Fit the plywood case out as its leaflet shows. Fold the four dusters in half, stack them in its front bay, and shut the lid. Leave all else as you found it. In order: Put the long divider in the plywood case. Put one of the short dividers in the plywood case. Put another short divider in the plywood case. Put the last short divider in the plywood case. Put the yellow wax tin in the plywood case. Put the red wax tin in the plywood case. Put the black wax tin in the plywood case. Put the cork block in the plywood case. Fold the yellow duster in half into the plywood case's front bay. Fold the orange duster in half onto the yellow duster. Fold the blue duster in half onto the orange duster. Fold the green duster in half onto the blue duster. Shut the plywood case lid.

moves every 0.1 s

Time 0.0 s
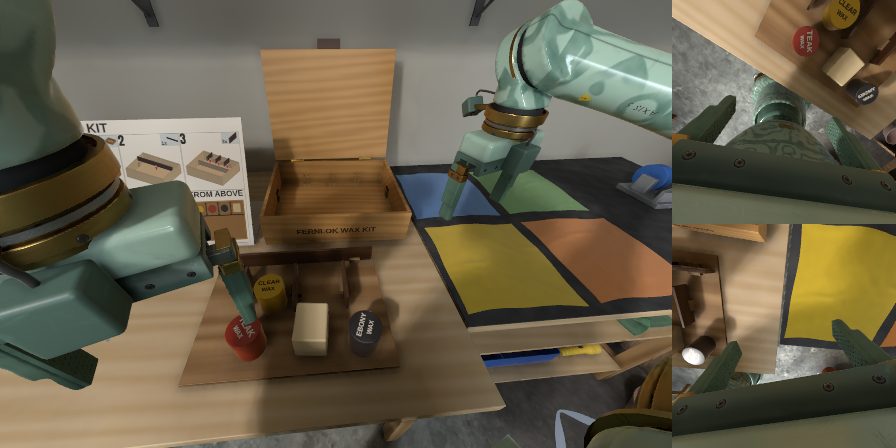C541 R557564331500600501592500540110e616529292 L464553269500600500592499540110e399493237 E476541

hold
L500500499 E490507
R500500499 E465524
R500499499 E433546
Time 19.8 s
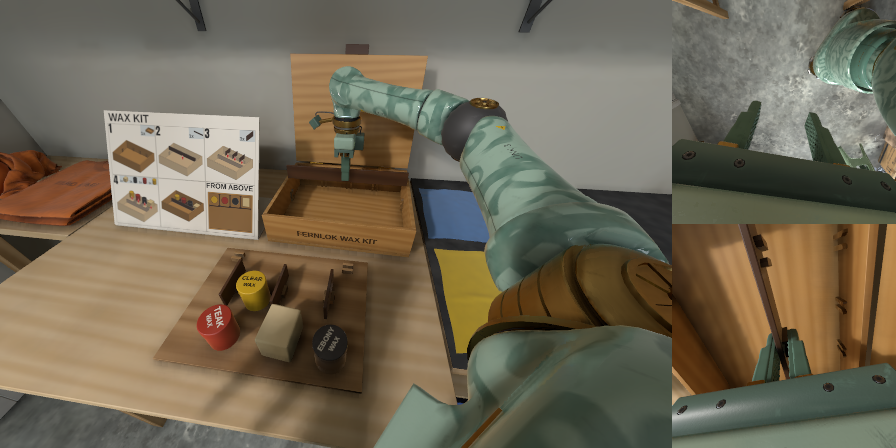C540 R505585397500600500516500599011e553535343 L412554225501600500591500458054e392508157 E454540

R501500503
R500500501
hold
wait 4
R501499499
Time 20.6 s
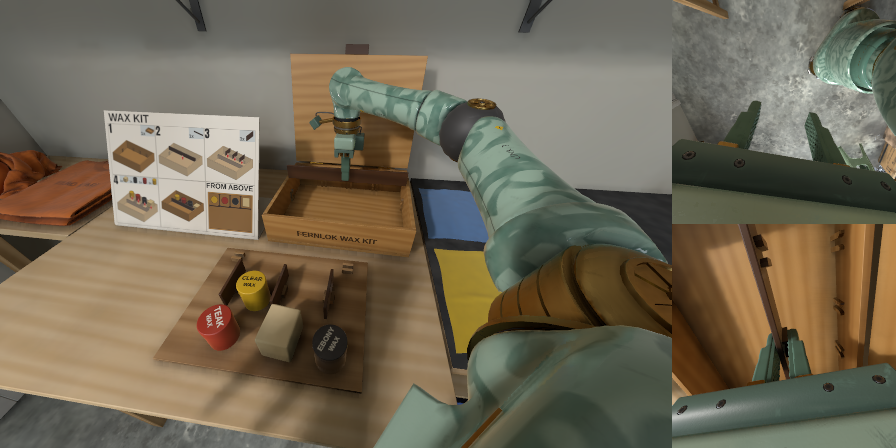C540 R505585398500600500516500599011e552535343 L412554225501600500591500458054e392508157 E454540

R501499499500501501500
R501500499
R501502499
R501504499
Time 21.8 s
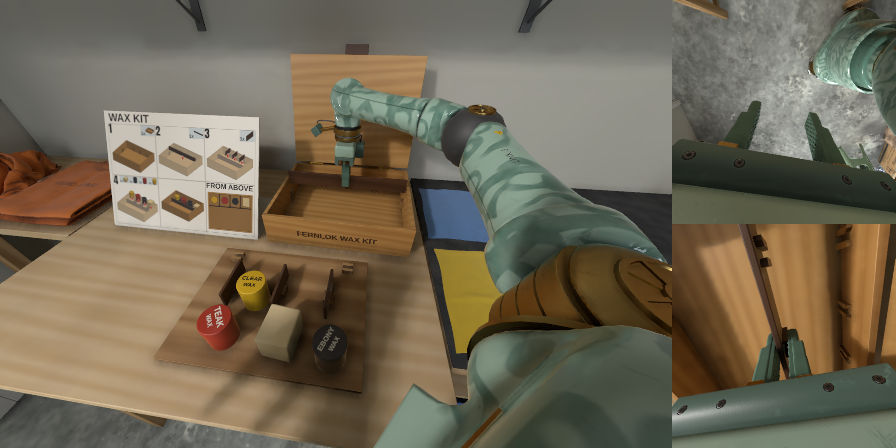C540 R505590398500600500517500599011e553537343 L412554225501600500591500458054e392508157 E454540

R500505499
R501504499
R501504500
R500505500
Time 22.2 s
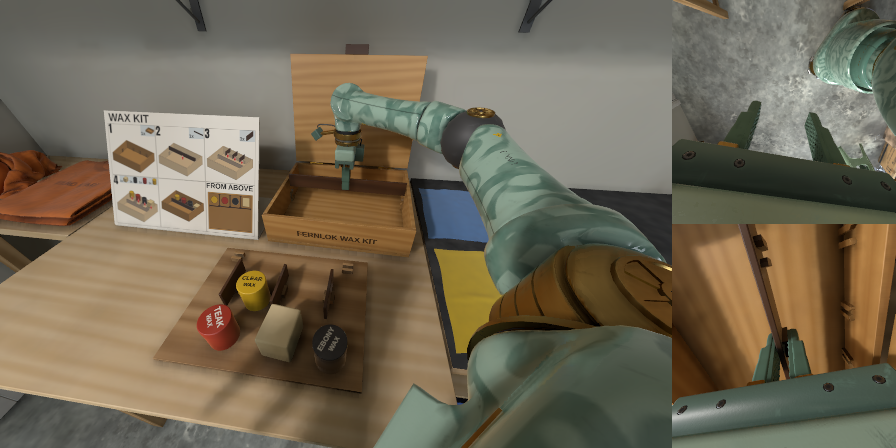C540 R505593398500600500517500599011e554538343 L412554225501600500591500458054e392508157 E454540

R500505499
R500504499
R501502500
R501501500
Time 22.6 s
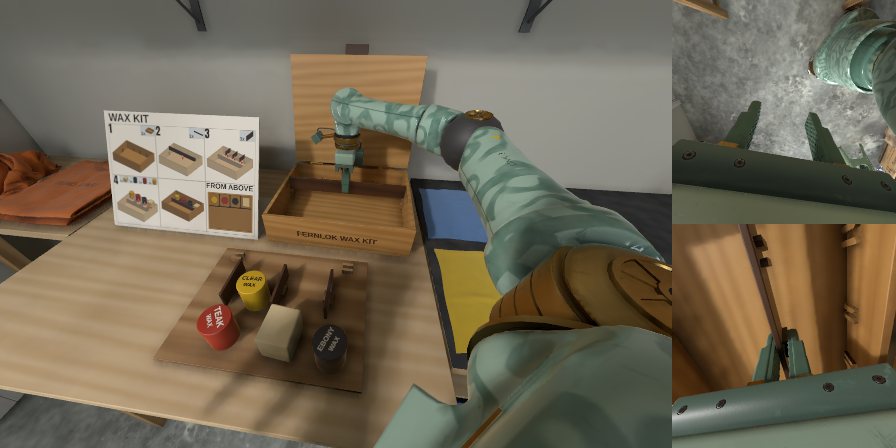C540 R505595398500600500517500599011e554539343 L412554225501600500591500458054e392508157 E454540

hold
hold
hold
R500500499
hold
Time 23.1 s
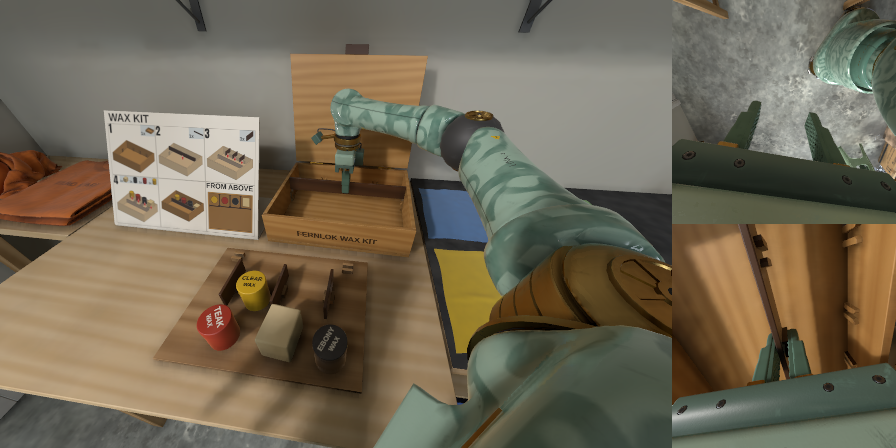C540 R505595398500600500517500599011e554539343 L412554225501600500591500458054e392508157 E454540

R500502500
R500503500
R500503500
R501503499
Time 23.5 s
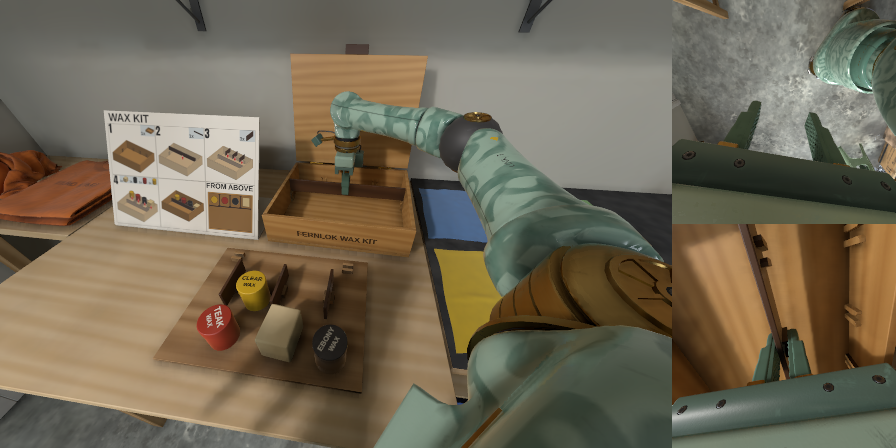C540 R505597398500600500517500599011e554540343 L412554225501600500591500458054e392508157 E454540

R501504499
R500504500
R500503500
R500503499
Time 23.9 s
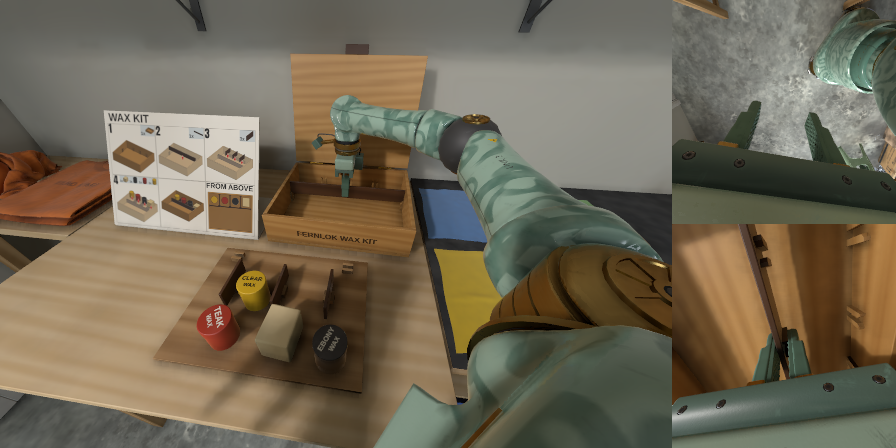C540 R505599398500600500517500599011e553541343 L412554225501600500591500458054e392508157 E454540

R500504499
R500504499
R500504499
R500503499
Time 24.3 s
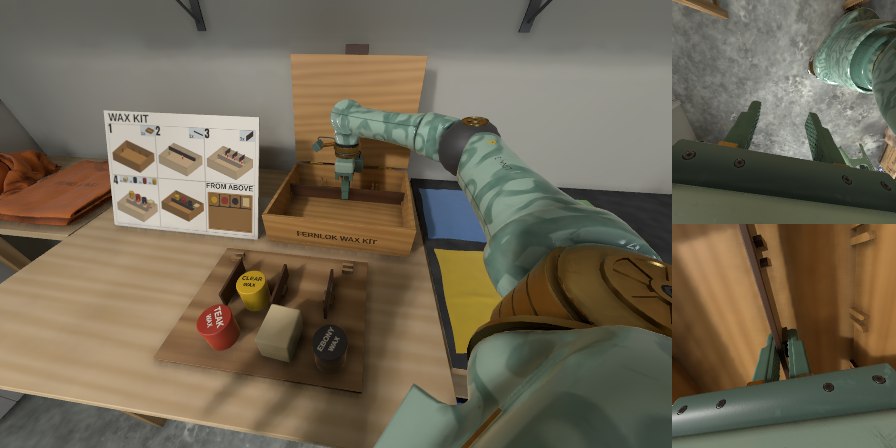C540 R505601398500600500517500599011e554542343 L412554225501600500591500458054e392508157 E454540

R500503499
R501504499
R501504499
R500504499
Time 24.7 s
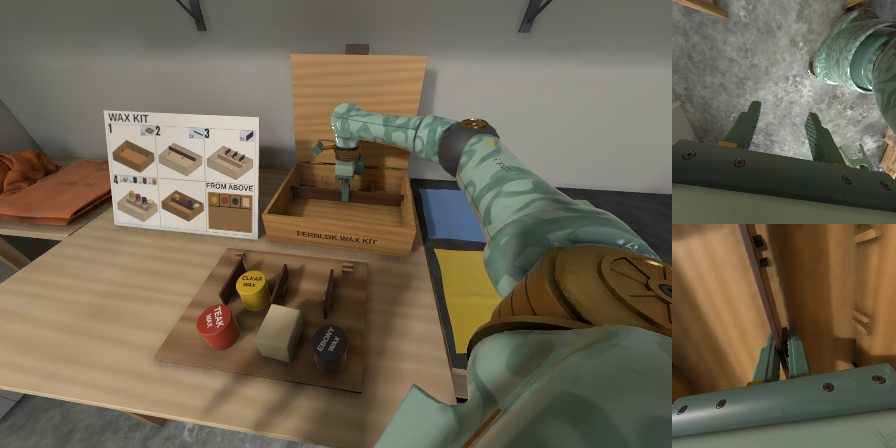C540 R505603398500600500517500599011e554542343 L412554225501600500591500458054e392508157 E454540

R500504499
R500504499
R500503499
R500503499
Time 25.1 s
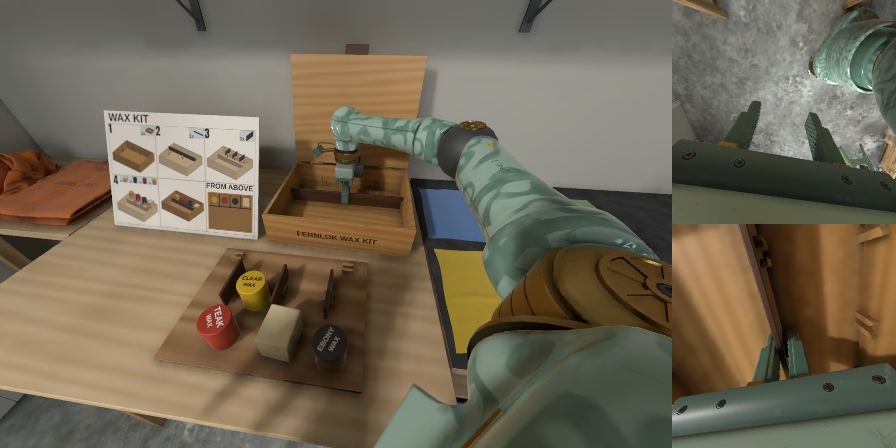C540 R505605398500600500517500599011e553543343 L412554225501600500591500458054e392508157 E454540

R500504499
R500504499
R500504499
R500500500500500500500
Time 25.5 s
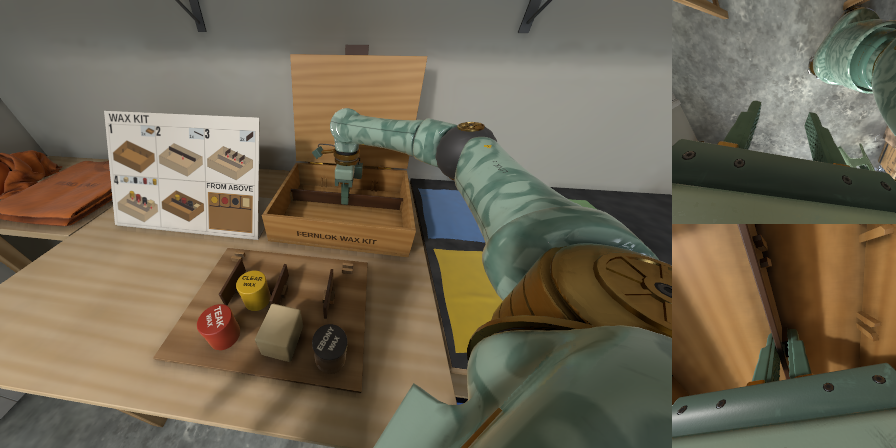C540 R505605398500600500517500599011e553544343 L412554225501600500591500458054e392508157 E454540

hold
hold
R501500499
hold
hold
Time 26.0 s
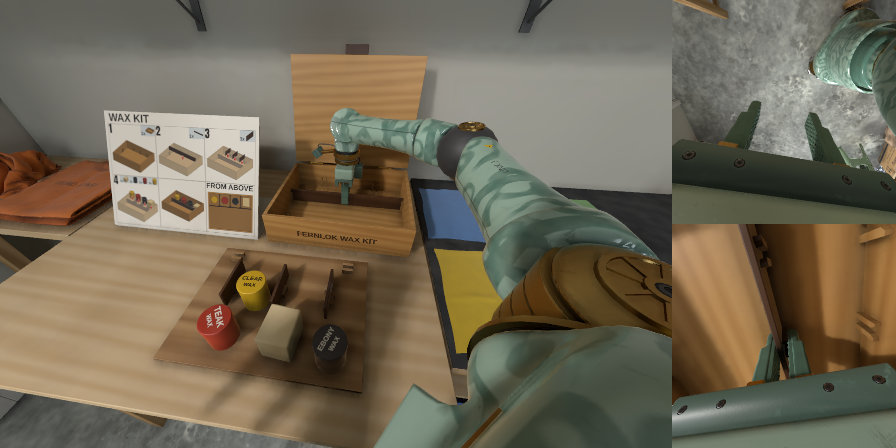C540 R505605398500600501517500599011e553544343 L412554225501600500591500458054e392508157 E454540

R500500499500500500515
hold
hold
hold
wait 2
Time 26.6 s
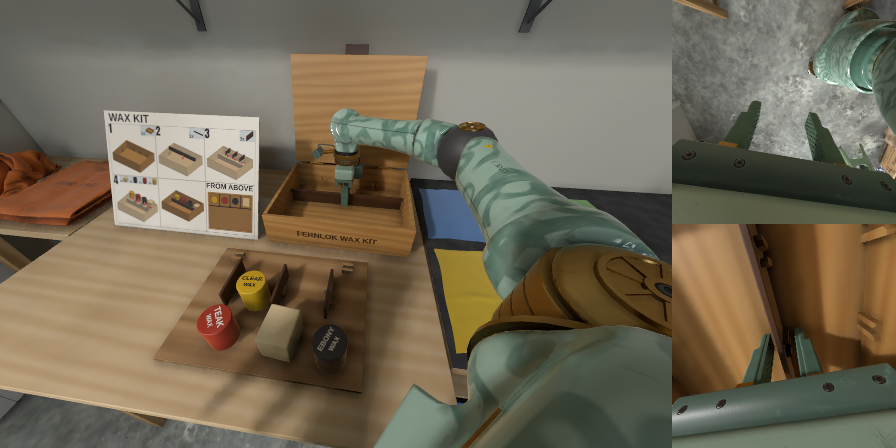C540 R505605398500600500517500599026e553544343 L412554225501600500591500458054e392508157 E454540

R501495500
R501489500
R501481500
R500474499
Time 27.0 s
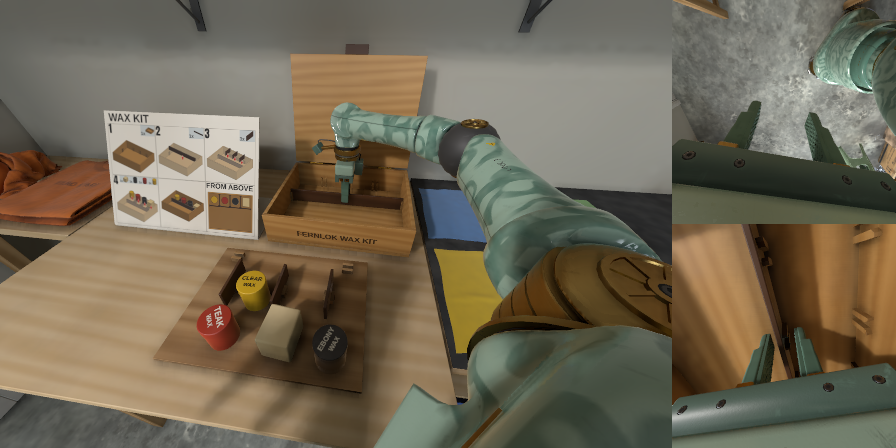C540 R505601398500600501517500599026e554542343 L412554225501600500591500458054e392508157 E454540

R498467495499503501500
R496464490500506501500
R494466483500508501500
R491471478500509502500
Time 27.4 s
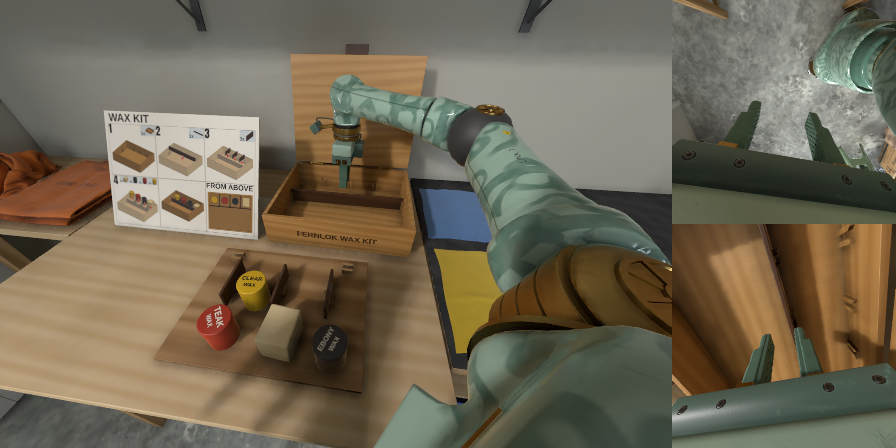C540 R503586394498600501524500597026e557537342 L412554225501600500591500458054e392508157 E454540

R489478476500510502500
R487486476500511502500
R488492480501513502500
R489496484502515502500
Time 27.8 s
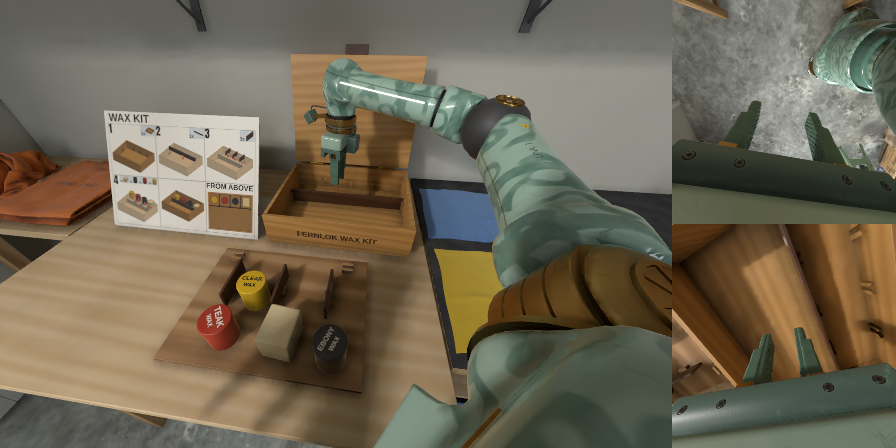C540 R498579384495600503541500591026e560534341 L412554225501600500591500458054e392508157 E454540

R488497483502516503500
R486498479502516503500
R484498477503516503500e501493499
R483498476503515502500
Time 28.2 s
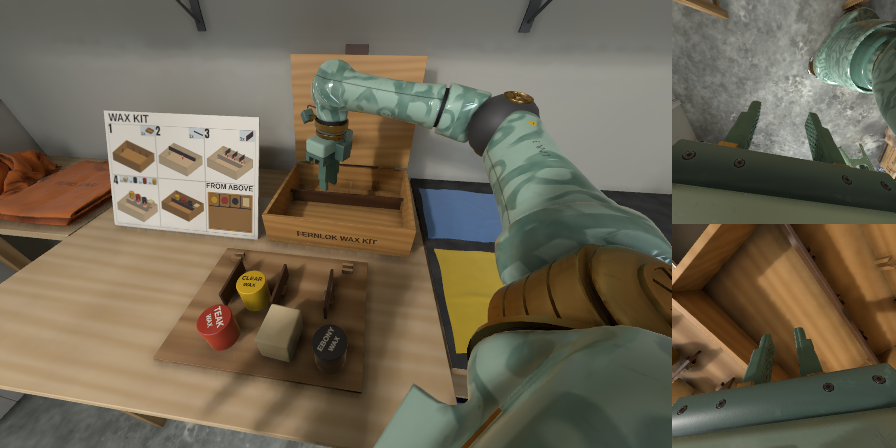C540 R492579376492599508562498579026e562532341 L412554225501600500591500458054e392508157 E454540

R483498476502515502500
R483498476502516503500
R482497476503516503500
R483497475503516503500
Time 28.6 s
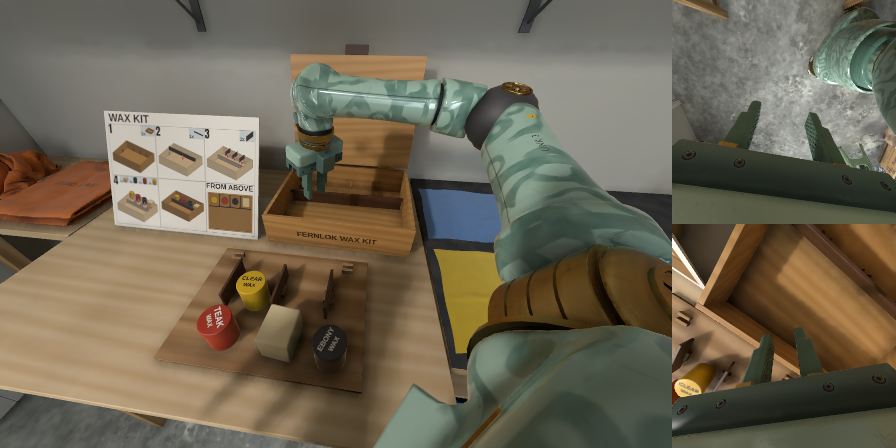C540 R484578365492599515579497562026e559529341 L412554225501600500591500458054e392508157 E454540

R484498476502516503500
R484498477502516503500
R484499478503516503500
R484499477503515502500
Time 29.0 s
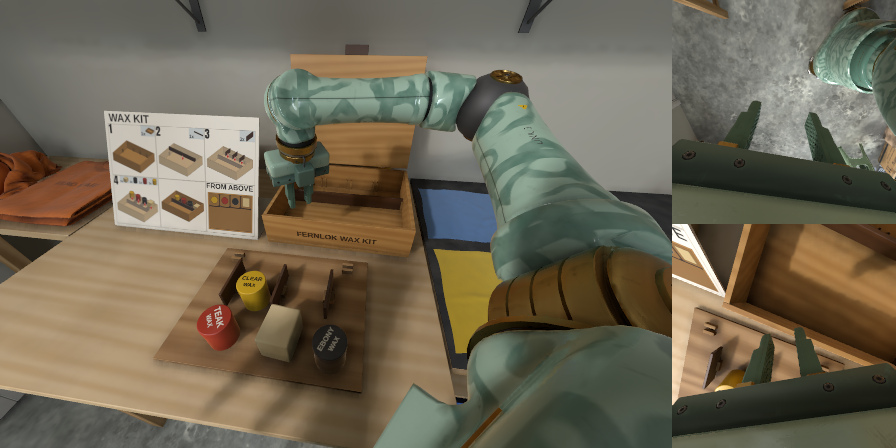C540 R477578355492597521591499541026e554525341 L412554225501600500591500458054e392508157 E454540

R483499476502514502500
R482500475502513502500
R480502474502512501500e472484496
R478504472502510501500
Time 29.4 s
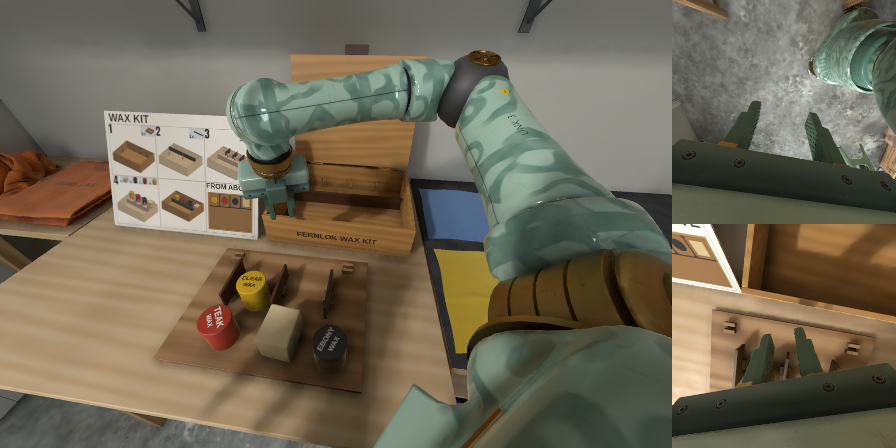C540 R468578344494596526598500521026e543519340 L412554225500600500591500458054e392508157 E454540

R476504471502510500500
R477504471502510500497
R477505471502510500500
R477506471502510501500
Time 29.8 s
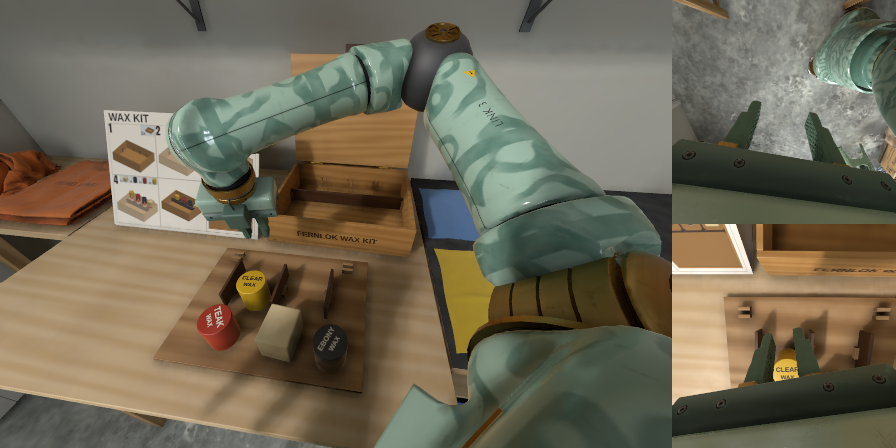C540 R458580332499595530600499506023e527513336 L412553225500600500591500458054e392508157 E454540

R476506471502510501500
R477506472502510500500
R479507474502509500500
R482509479501509501500
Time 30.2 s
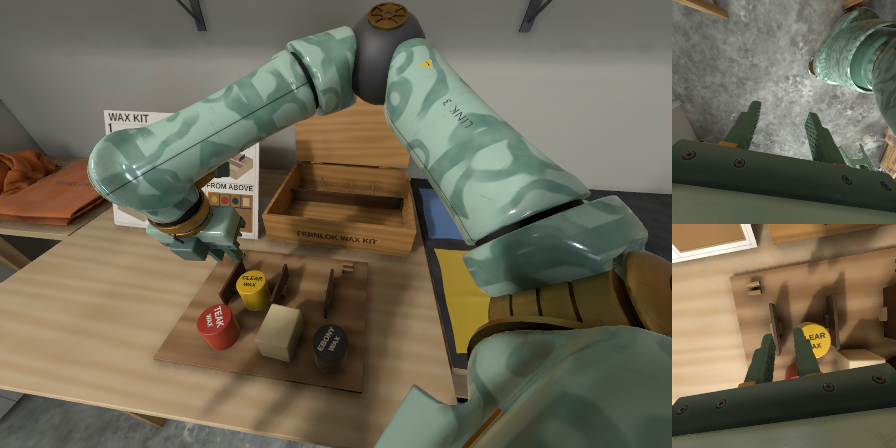C540 R448583320503594533600500491023e510510328 L412554225501600500591500458054e392508157 E454540

R488517489
R495522499500501500500
R499519503500500500500
R500511503
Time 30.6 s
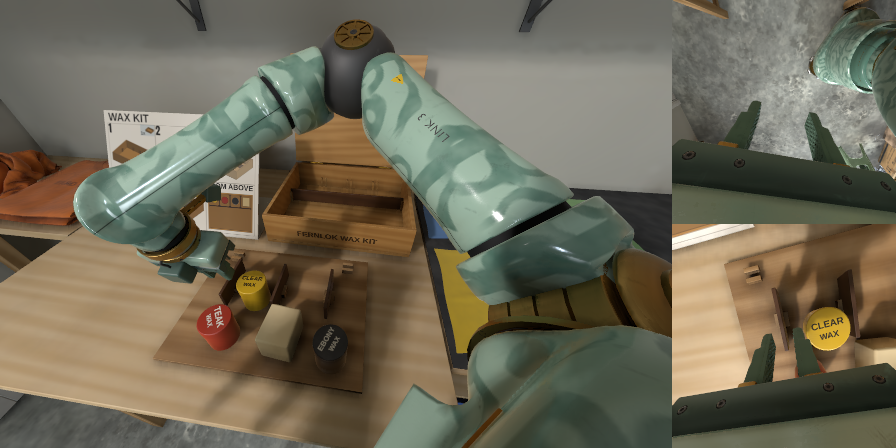C540 R444591317505594533599500486023e504514326 L412554225501600500591500458054e392508157 E454540

R501505502
hold
hold
hold
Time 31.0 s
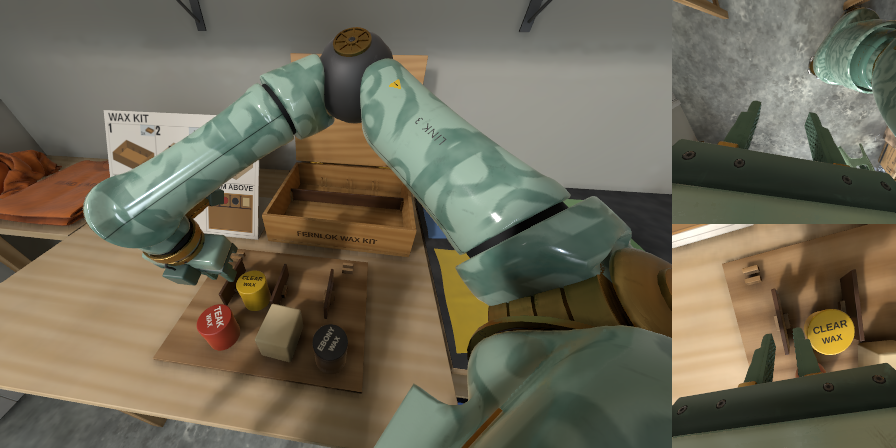C540 R444593318505594533599500486023e504515327 L412554225501600500591500458054e392508157 E454540

R500501500
R500504501500500500497
R500507502
R500510504501501500500
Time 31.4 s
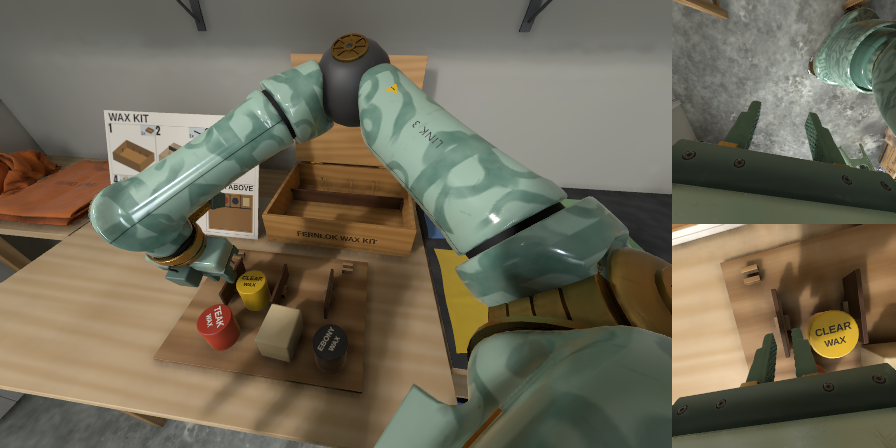C540 R444595319505594533599500486020e504516327 L412554225501600500591500458054e392508157 E454540

R500512504
R500513504
R501513504
R501511504
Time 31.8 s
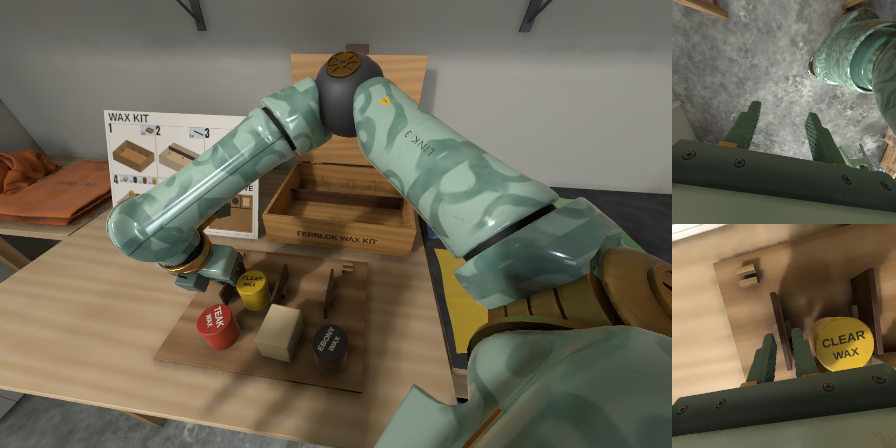C540 R444601321505594534599500485020e502519328 L412554225501600500591500458054e392508157 E454540

R501508503
R501505502
hold
hold
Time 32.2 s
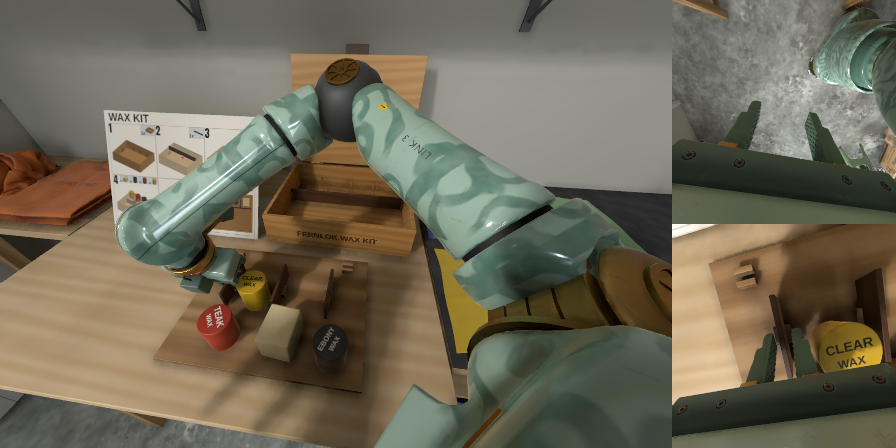C540 R444603322505594534599500485020e502521329 L412554225501600500591500458054e392508157 E454540

R501499500500500500491
hold
hold
hold
R500500499500500500489
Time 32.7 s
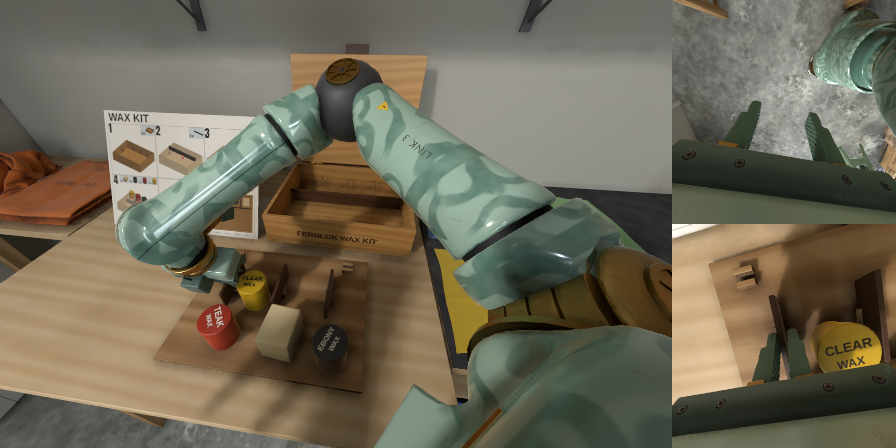C540 R444603322505594534599500485011e503521329 L412554225501600500591500458054e392508157 E454540

hold
hold
hold
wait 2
R500498500
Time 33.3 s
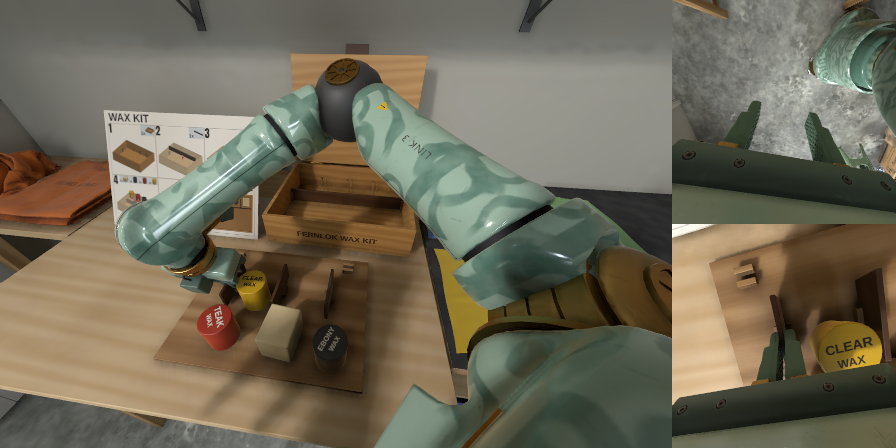C540 R444603322505594534599500485005e502521329 L412554225501600500591500458054e392508157 E454540

R500495500
R500491500
R501487500
R501483500
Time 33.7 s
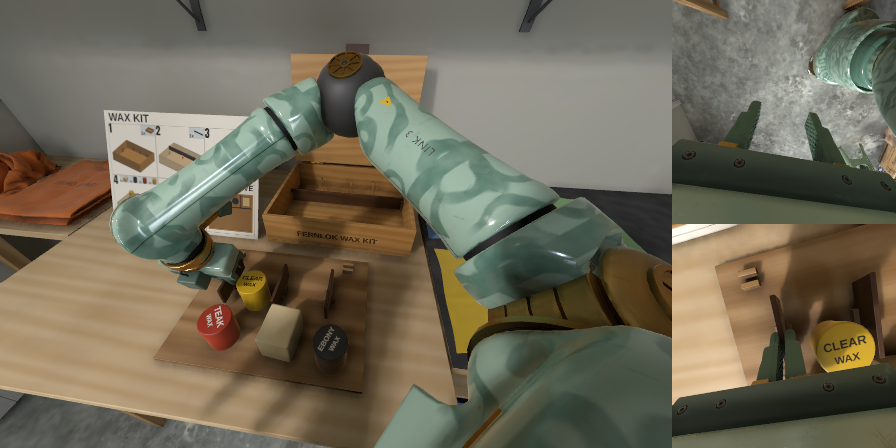C540 R444599322505594534599500485005e503519328 L412554225501600500591500458054e392508157 E454540

R501479500
R503475502e509487500
R506473505e513488502
R513475510500501500500
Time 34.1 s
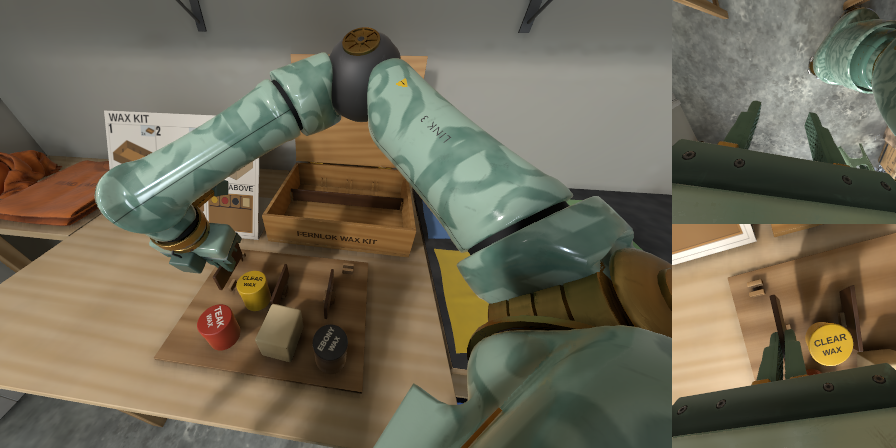C540 R445590323505594534599500485005e507514329 L412554225501600500591500458054e392508157 E454540

R520479515
R523483520
R522486522
R520490525500501500500
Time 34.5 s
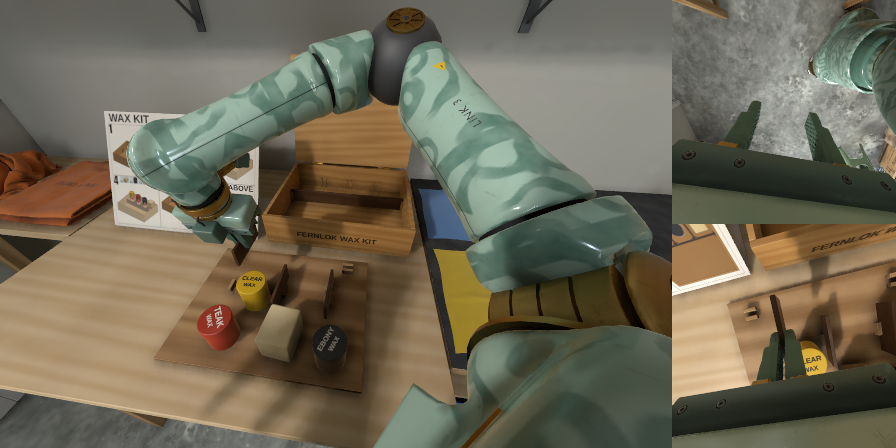C540 R454582331505594533599501484005e519510332 L412554225501600500591500458054e392508157 E454540

R519493528
R517496530
R514498531
R513499532
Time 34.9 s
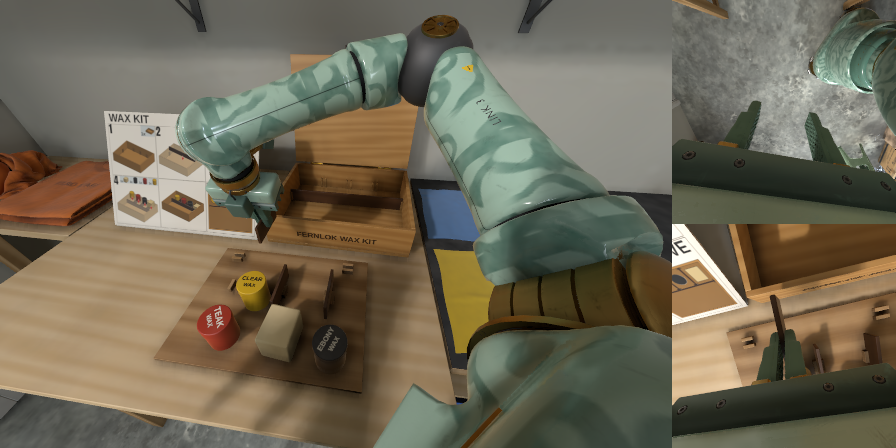C540 R462580344505594533599500483005e529513336 L412554225501600500591500458054e392508157 E454540

R513499532
R513500532
R513500532
R513499531
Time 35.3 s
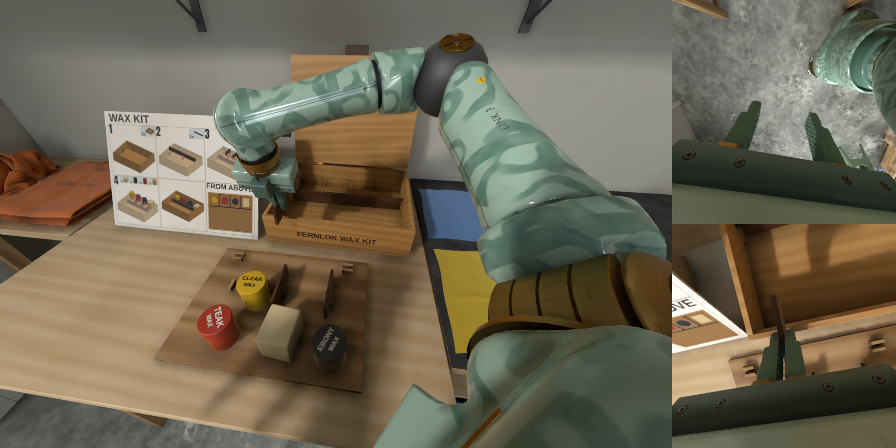C540 R468580359505594533599500483005e536517339 L412554225501600500591500458054e392508157 E454540

R512499531
R512499532
R513500532
R513499532501500500500
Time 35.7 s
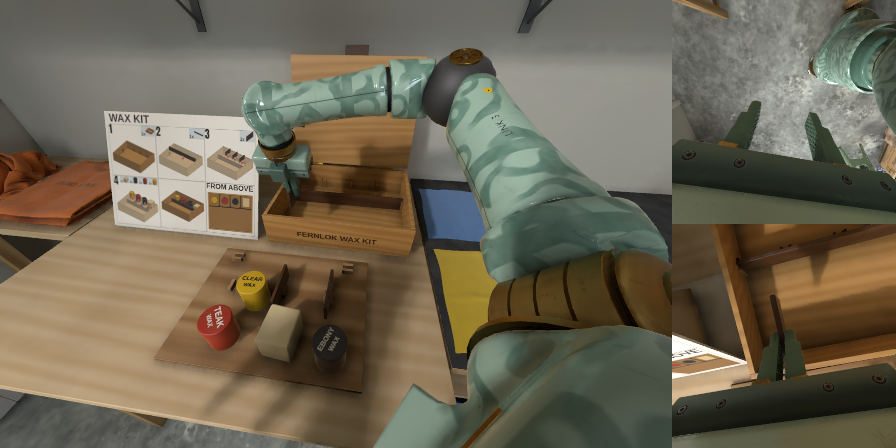C540 R473580373505594533599500483005e541520340 L412554225501600500591500458054e392508157 E454540

R513499532
R513499531
R513500532
R513500532
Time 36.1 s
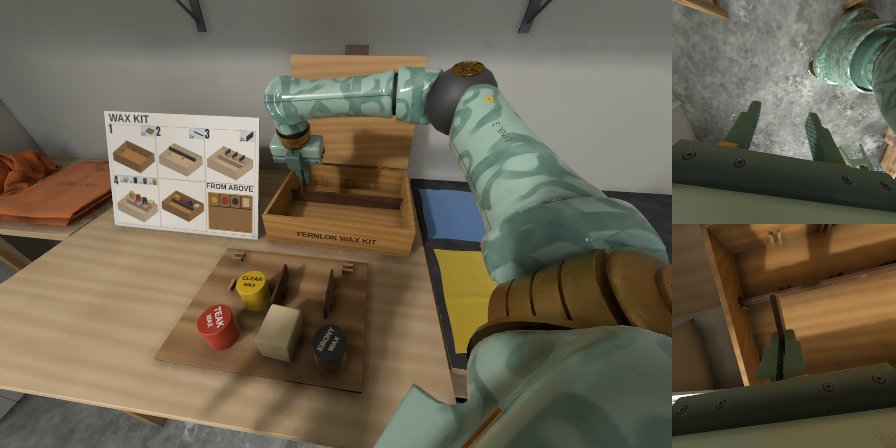C540 R479580387506594533599500483005e543524341 L412554225501600500591500458054e392508157 E454540

R512499532
R511502531
R510505531
R508508530
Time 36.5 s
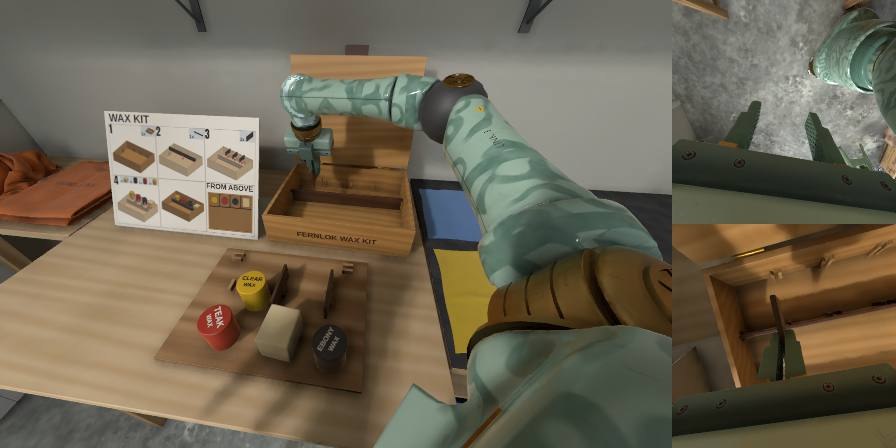C540 R484581401505594533599500483005e541528342 L412554225501600500591500458054e392508157 E454540

R506511527
R504514520
R502515514
R501514508
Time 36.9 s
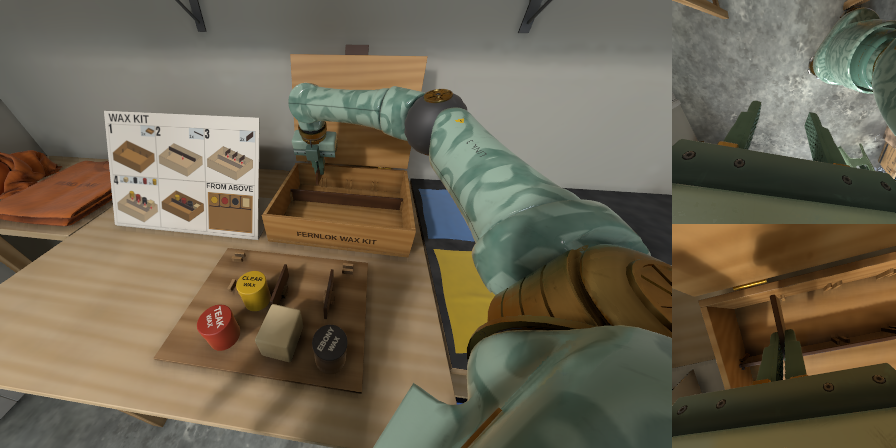C540 R486587411506594533599500483005e537533343 L412554225501600500591500458054e392508157 E454540

R501512503
R500508501
R500505500
hold
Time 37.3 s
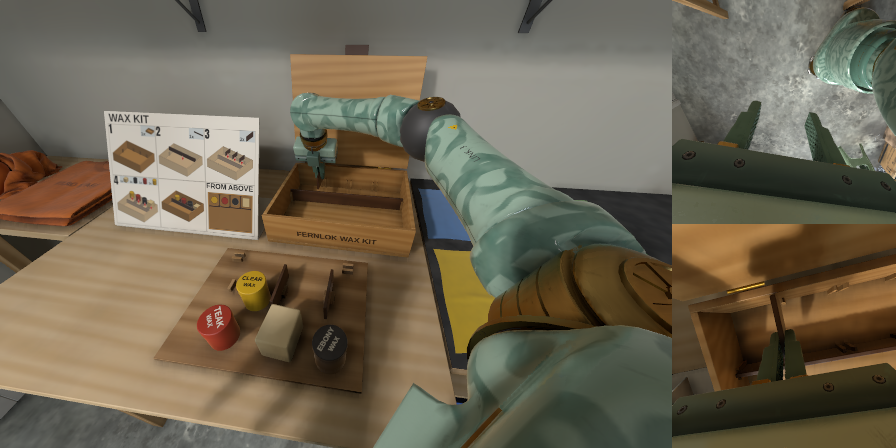C540 R486591412505594534599500484005e536535343 L412554225501600500591500458054e392508157 E454540

hold
hold
R500500500
R500500501
R500501501
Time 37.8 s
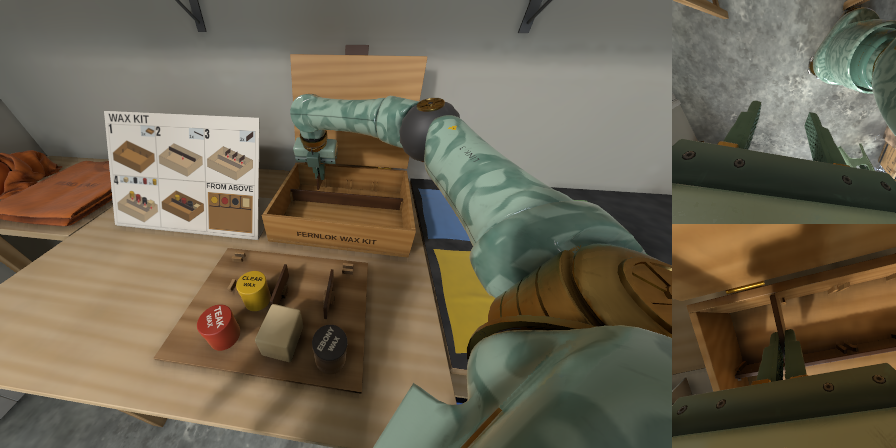C540 R486592412505594534599500483005e535535343 L412554225501600500591500458054e392508157 E454540

R500503500
R500504499
R500504499
R500503499
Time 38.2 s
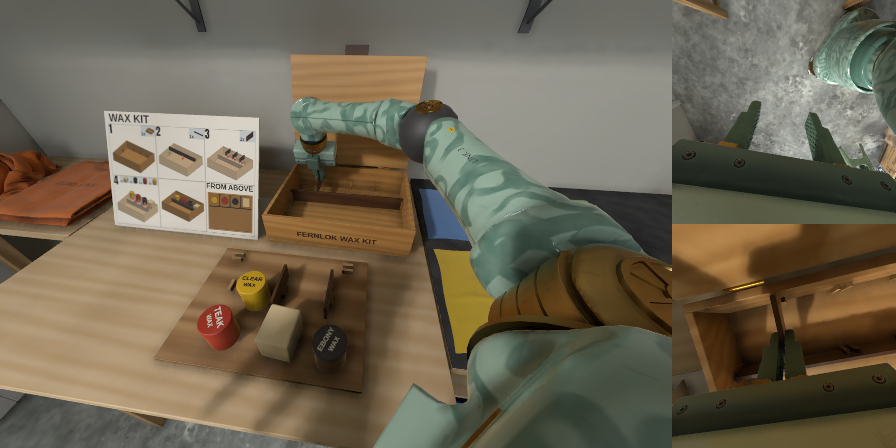C540 R486594412505594534599500483005e535536343 L412554225501600500591500458054e392508157 E454540

R500503500
R501504500
R501504499
R500504499
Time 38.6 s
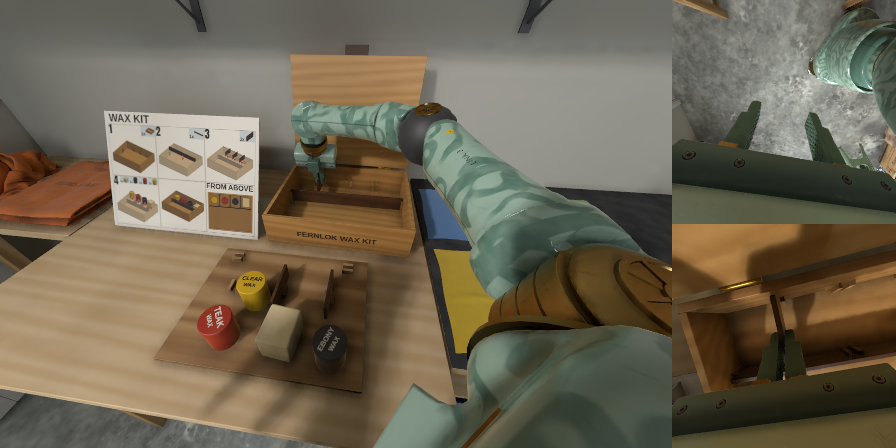C540 R486595412505594534599500483005e535537343 L412554225501600500591500458054e392508157 E454540

R500504500
R500504500
R500503499
R501503499
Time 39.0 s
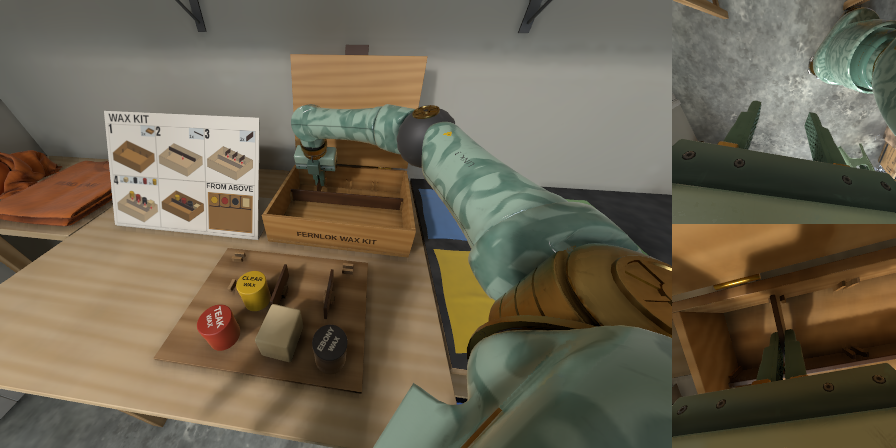C540 R486597412505594534599500483005e535538343 L412554225501600500591500458054e392508157 E454540

R501504499
R500504500
R500503500
R500503499
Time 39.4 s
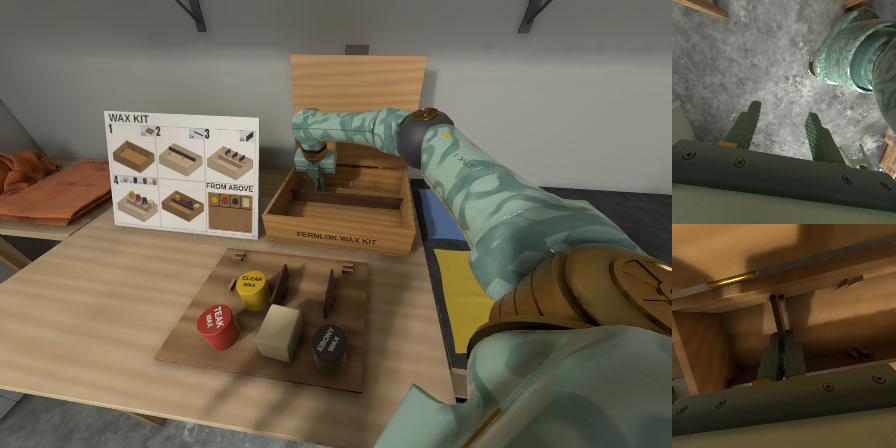C540 R486599412505594534599500483005e535539343 L412554225501600500591500458054e392508157 E454540

R501504499
R501504500
R500504500
R500504499
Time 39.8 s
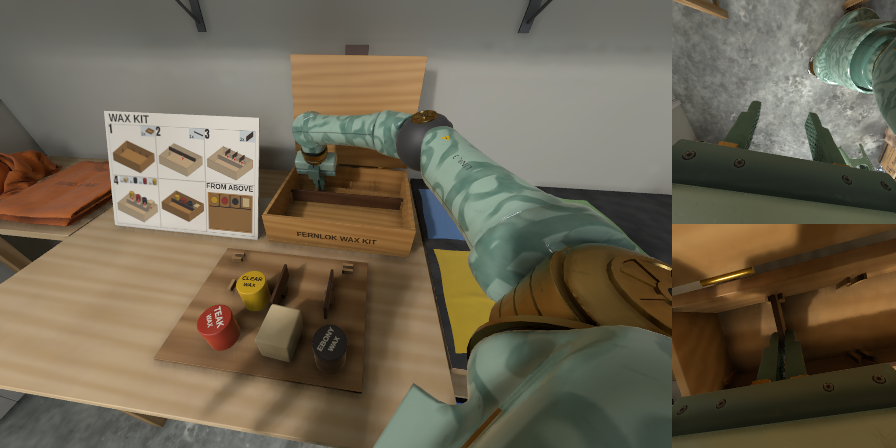C540 R486601412505594534599500483005e535540343 L412554225501600500591500458054e392508157 E454540

R500504499
R501503500
R501503500
hold
R500500500
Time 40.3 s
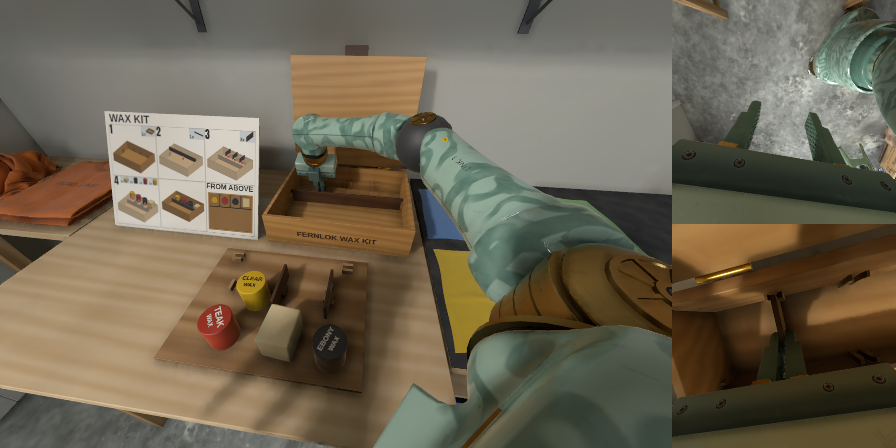C540 R486602412505594534599501483005e535540344 L412554225501600500591500458054e392509157 E454540

hold
hold
hold
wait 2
R501500500500500500513
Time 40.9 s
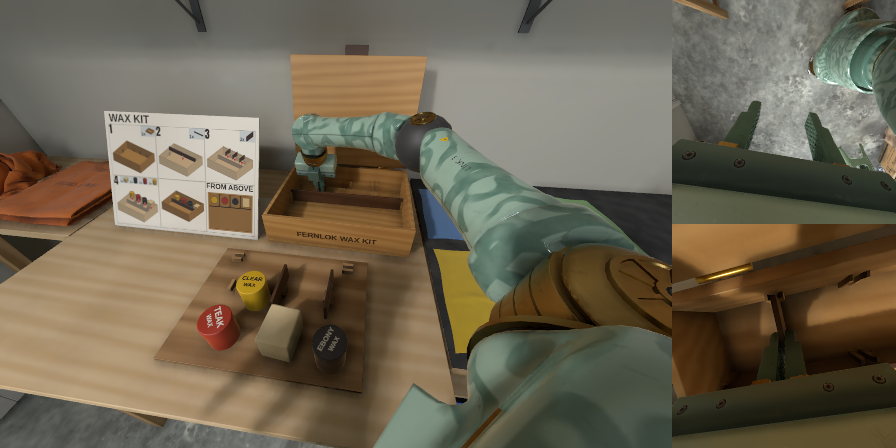C540 R486602412505594534599500483005e535540343 L412554225501600500591500458054e392508157 E454540

hold
hold
hold
hold
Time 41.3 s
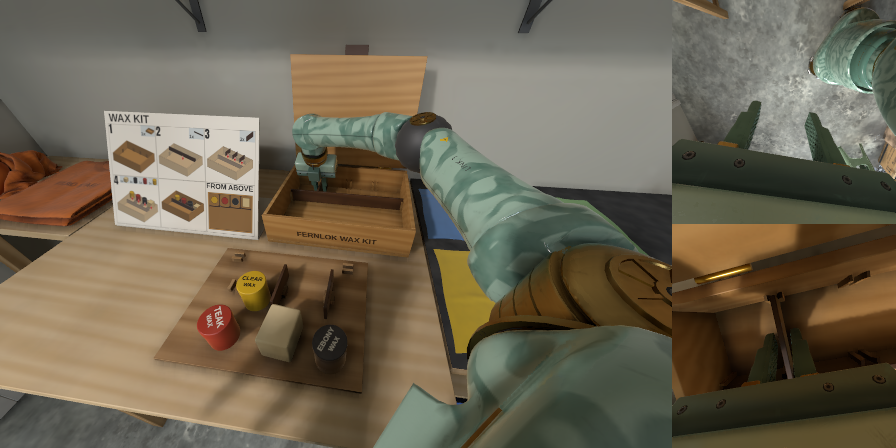C540 R486602412505594534599500483018e535540343 L412554225501600500591500458054e392508157 E454540

hold
hold
hold
hold
R500495499
